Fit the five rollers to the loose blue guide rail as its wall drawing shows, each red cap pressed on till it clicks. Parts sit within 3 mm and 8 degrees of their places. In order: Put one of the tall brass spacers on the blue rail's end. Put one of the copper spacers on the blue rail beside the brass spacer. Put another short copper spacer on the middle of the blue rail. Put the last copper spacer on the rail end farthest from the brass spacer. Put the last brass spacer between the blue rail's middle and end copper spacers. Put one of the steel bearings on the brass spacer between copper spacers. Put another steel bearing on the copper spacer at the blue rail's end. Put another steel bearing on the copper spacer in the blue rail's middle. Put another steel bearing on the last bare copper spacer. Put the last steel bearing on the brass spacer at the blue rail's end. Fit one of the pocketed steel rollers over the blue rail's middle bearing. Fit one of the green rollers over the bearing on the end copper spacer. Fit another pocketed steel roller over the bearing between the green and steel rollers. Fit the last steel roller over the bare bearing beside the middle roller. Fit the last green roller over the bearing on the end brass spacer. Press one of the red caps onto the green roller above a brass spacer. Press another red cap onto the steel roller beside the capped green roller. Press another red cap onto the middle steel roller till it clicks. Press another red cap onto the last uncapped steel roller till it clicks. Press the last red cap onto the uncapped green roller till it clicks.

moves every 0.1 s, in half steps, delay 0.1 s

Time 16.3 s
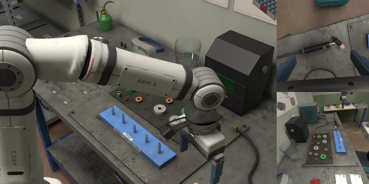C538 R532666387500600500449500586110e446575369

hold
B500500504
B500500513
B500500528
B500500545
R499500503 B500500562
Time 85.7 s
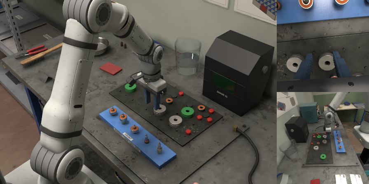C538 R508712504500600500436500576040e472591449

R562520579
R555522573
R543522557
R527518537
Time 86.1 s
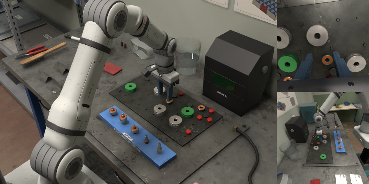C538 R520716520500600499436500576040e480601460

R513510517
hold
hold
hold
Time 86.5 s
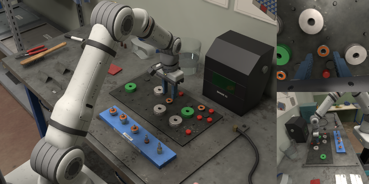C538 R522718523500600500436500576040e481603461

hold
R500520500
R500540500
R500544500
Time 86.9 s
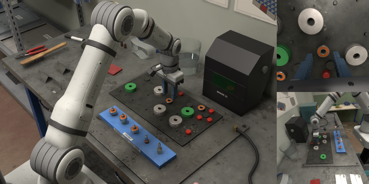C538 R522722523500600500436500576040e482605463

R500532500
R499516498
R499508498
R500504500
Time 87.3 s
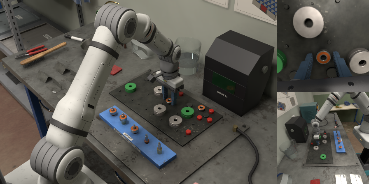C538 R522726523500600500436500576040e483607464

hold
hold
R500498500500500500476
hold
hold
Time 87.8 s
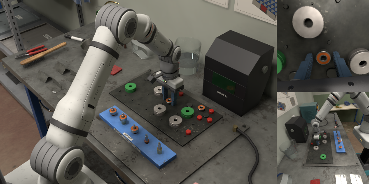C538 R522727523500600500436500576039e483607464

hold
hold
hold
R500496500
R500478500
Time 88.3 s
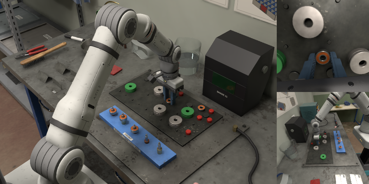C538 R522726523500600500436500576029e483607464

R498456494
R485444465
R471446430
R462456403
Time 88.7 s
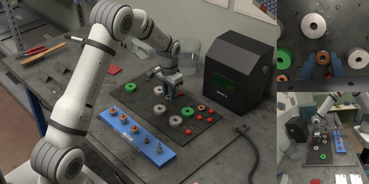C538 R520717516500600500436500577029e479599457

R458466394
R455474391
R455478391
R454480389
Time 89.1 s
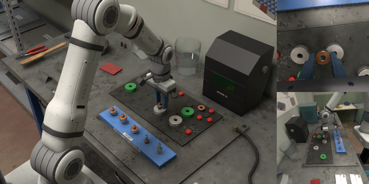C538 R511711495500600501436500576029e471587442

R457482390
R457486390
R458490394
R465496413
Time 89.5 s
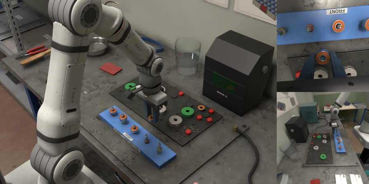C538 R502708473500600501436500576029e462579427

R475502439
R488504468
R496502489
hold
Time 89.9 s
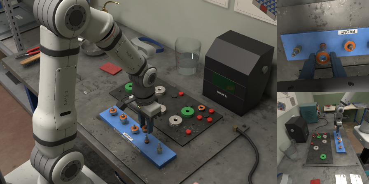C538 R499709464500600500436500577029e459577422

hold
hold
R501516502
R501534502
R501540502
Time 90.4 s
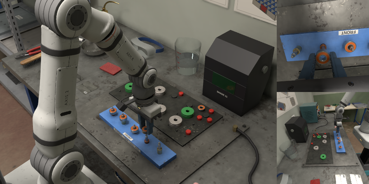C538 R499712464500600500436500577029e461578424

R501532502
R500530500
R499534498
R500530500
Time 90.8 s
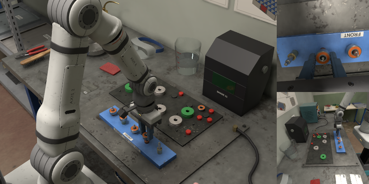C538 R499718464500600500436500577029e465580428

R500520500
hold
hold
R500500500
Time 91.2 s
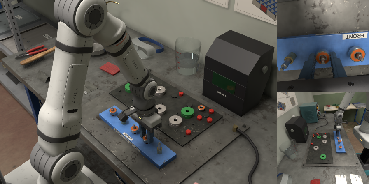C538 R499721465500600500436500577029e467581431

hold
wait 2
R500500500500500500511
hold
hold
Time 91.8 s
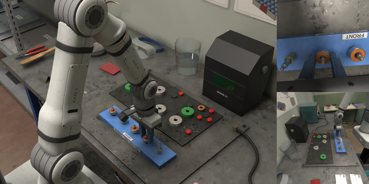C538 R499721465500600500436500577036e467582431

hold
R501500502
R513500512500502500500
R531500525500504500500
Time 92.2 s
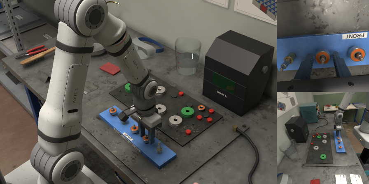C538 R500721465500600500436500577040e468582431

R555496544500508500500
R574492560500514500500
R586490570500516500500
R590492575500518500500
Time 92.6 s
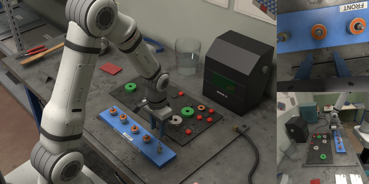C538 R511720475500600500441500581040e473585435

R592492575502518499500
R591490577502516499500
R591490577501516497500
R591492577499516498500
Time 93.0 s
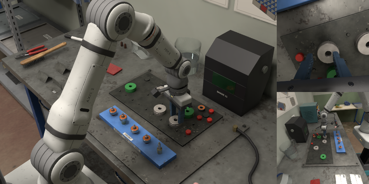C538 R532718492500600500453500588040e485594445

R592494575500518500500
R589496573502518499500
R574500560502514499500
R555504545501510497500
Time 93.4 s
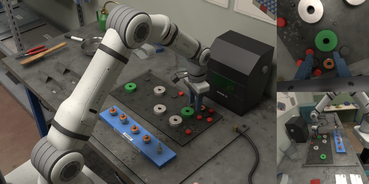C538 R549717507500600500463500593040e494606453

R531504527
R512502510
R501500502500500500500
hold
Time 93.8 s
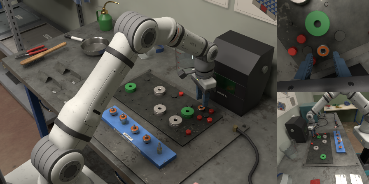C538 R553718510500600500465500594040e497609455

hold
R500520500
R502536499
R502542499
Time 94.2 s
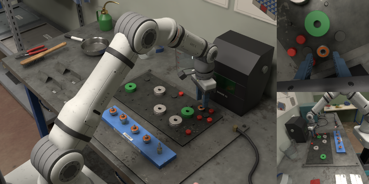C538 R553720510500600500465500594040e497610456

R502530499
R499516498
R500506500
hold
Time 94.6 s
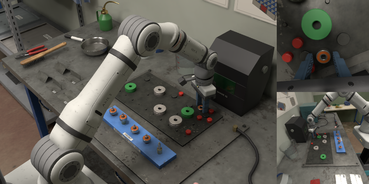C538 R554726510500600500465500594040e499613457

R498500501500500500476
hold
hold
hold
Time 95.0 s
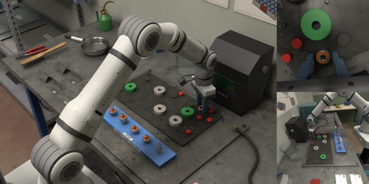C538 R553726510500600500465500594029e499613458

hold
hold
R500496500
R500478500
R498458494500496500500
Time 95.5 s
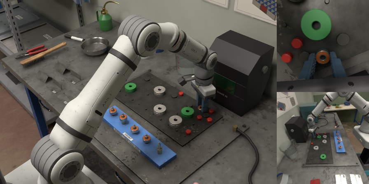C538 R554725510500600500465500594028e499613457

R478446470500492500500
R456450440500488500500
R440458420500486500500
R433468412500486500500
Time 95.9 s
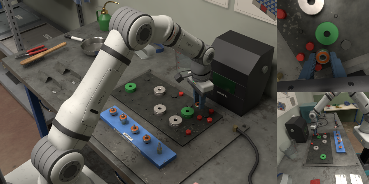C538 R546715500501600500458500591028e491601449

R432476410498486501500
R431478408499486503500
R431480406499484503500
R431484406498484501500
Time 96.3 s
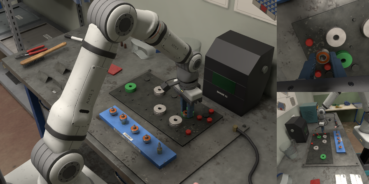C538 R532711482500600501449500586028e481589437

R431486406500486500500
R431488408500486500500
R431490408498486501500
R433492412498486501500
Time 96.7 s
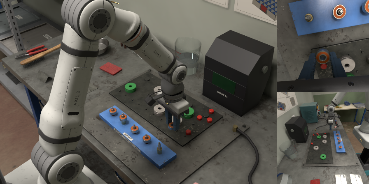C538 R520708465501600501442500581028e472582427

R446496429498488501500
R461502446498492501500
R479504474
R493502492
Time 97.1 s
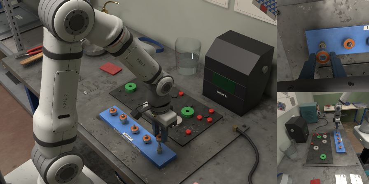C538 R510708451500600500436500577028e462577417

hold
hold
R502508499
R502516499
R500522500
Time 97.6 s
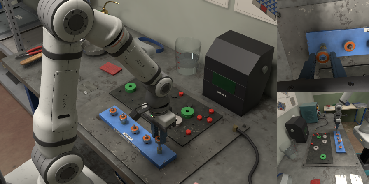C538 R510709451500600500436500577028e463578418

R501524502
R500528500
R500534500
R500530500502500499500
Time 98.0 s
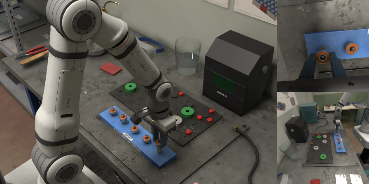C538 R510714451500600500436500577028e468579422

R500520500
hold
hold
hold
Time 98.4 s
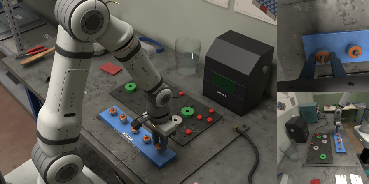C538 R510718452500600501436500577028e469580423

R500500500
hold
hold
hold
R500500500500500500512
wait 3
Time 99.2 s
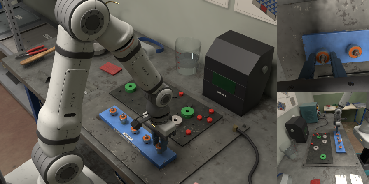C538 R510718452500600500436500577038e469580423

hold
R501486504
R503472507
R513460529
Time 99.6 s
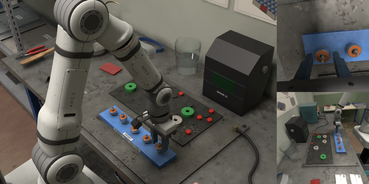C538 R510715452500600500436500577040e467579422

R523460555
R534472579
R537490589500500500519
R538508590
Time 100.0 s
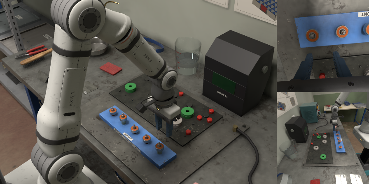C538 R516709466500600500436500577040e469581426

R538518590
R537526589
R536530585
R530532570
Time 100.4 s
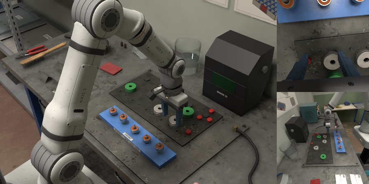C538 R524714484500600500436500577059e478588439

R521528550
R512518526
R504506509
hold
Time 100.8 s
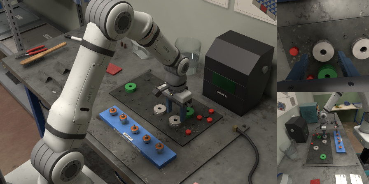C538 R527718491500600500436500577059e482592444

R500500500
hold
R499508498
R499522498
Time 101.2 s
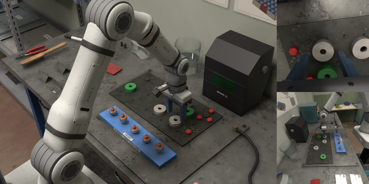C538 R527719491501600501436500577059e482593444

R499534498
R500534500
R499524498
R499512498500498500500
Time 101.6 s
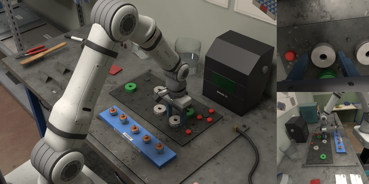C538 R527725491500600500436500577059e484595447

hold
hold
R500500500500500500476
hold
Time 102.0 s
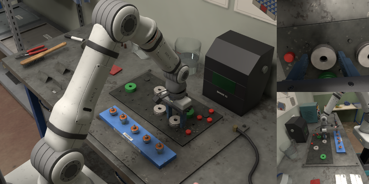C538 R527725491500600500435500576058e485596447

hold
hold
R500498500
R500486500
R497468499
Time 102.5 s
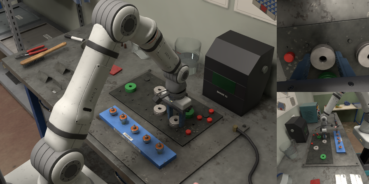C538 R527725491500600500435500576049e484595447

R473456491
R444452481
R422456474
R414460470
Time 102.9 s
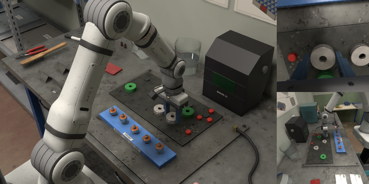C538 R519717488501600500435500576049e476588441

R413466468
R414466470
R414468470
R414472470
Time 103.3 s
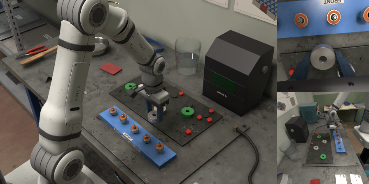C538 R502710482501600500435500576049e463581432

R426482474
R445492480
R471498490
hold
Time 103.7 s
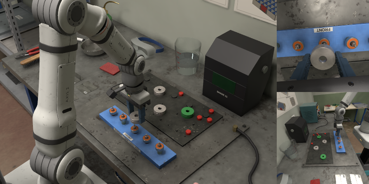C538 R489707477501600500435500576049e456578426

R498498501
hold
hold
R500516500
R499534498
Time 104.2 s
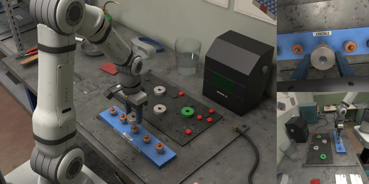C538 R488708477500600500435500576049e456578427

R499544498
R499542498
R500532500
R500524500
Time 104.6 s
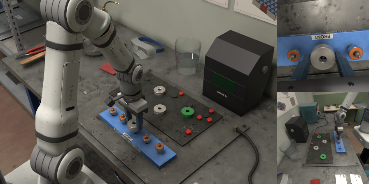C538 R488717477500600500435500576049e460581433

R500518500
R500516500
hold
R500502500
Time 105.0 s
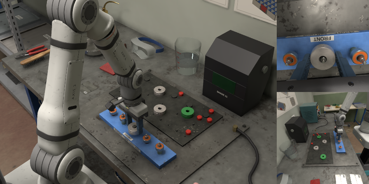C538 R488720477500600500435500576049e462582436

hold
hold
R500498500
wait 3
R500500500500500500510
R500500500500500500507
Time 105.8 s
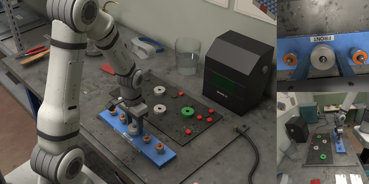C538 R488720477500600500435500576049e462582436

hold
hold
R500492500
R500474500
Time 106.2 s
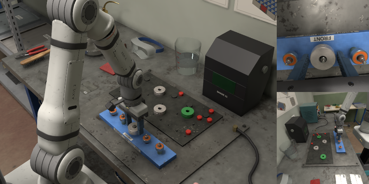C538 R488720477500600500435500576056e462582436

R498452507
R497436527
R494438558500500500504
R492462588
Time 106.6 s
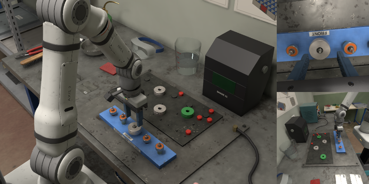C538 R487708483501600501435500576058e457579430

R489490609
R490506617
R490512617
R490516617
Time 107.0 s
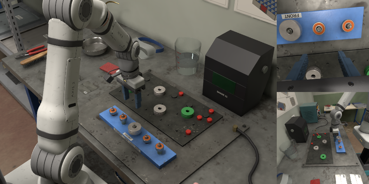C538 R486708502501600500435500576060e458583440

R490520617
R490522617
R490524615
R489528613
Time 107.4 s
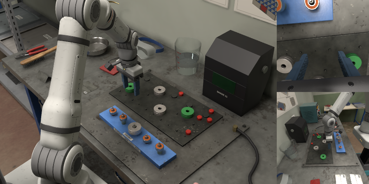C538 R483712529500600500435501576060e461595461

R491530602
R493528579
R496520553
R498510524
